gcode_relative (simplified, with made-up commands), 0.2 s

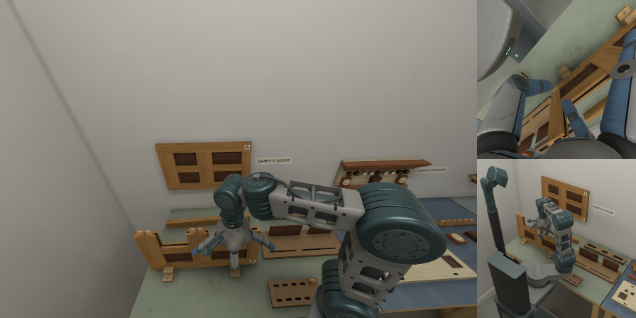R 318 157 253, 1 0 -100, 100 0 1, 30, tips 0 -24 158, 124 0 138, 0 24 157, -124 0 138. Base. Camera 30 158 781, 85 -5 -52, -5 -100 0

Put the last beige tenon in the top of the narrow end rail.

G91 G1 X-22.8 Y-35.2 Z-20.0 A0.2 B0.4 C0.0 S30.7
